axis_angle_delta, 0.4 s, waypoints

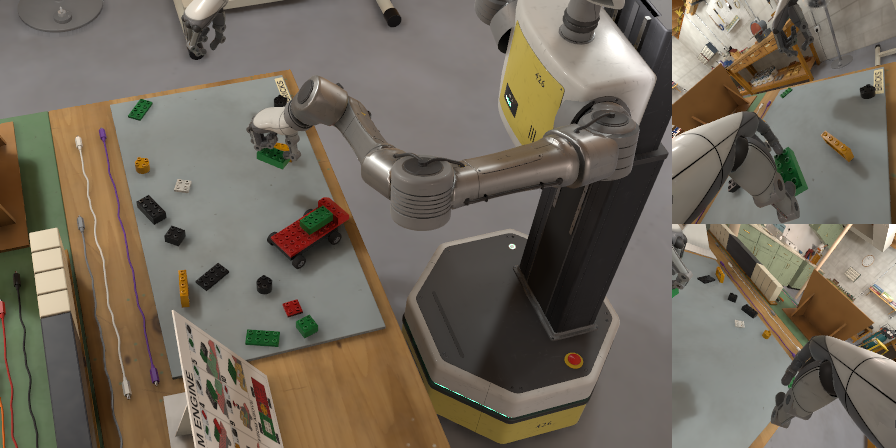R 694 -435 163, 0 0 -100, 90 43 0, 3, tips 17 37 122, 18 66 124, 7 47 80, -11 43 71. L 621 -128 122, 1 0 -100, -74 67 -1, 28, tips 15 -20 123, 17 -80 123, 7 -48 68, -11 -46 61. Base. Camera 951 1218 1518, -22 -61 -76, -96 29 4

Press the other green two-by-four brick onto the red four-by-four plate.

right position: 0.0 0.0 0.0; gripper: 0.4; thumb: 0.0 0.0 0.0; index: 0.0 0.0 0.0; middle: -0.1 0.0 0.0; ring: 0.0 0.0 0.0
left position: -0.5 13.7 -0.4; rotation: 0.03 0.04 -1.00 18.6; gripper: 1.3; thumb: 0.0 -0.7 -0.2; index: 0.1 0.7 -0.2; middle: 0.0 0.0 0.0; ring: 0.0 0.0 0.0
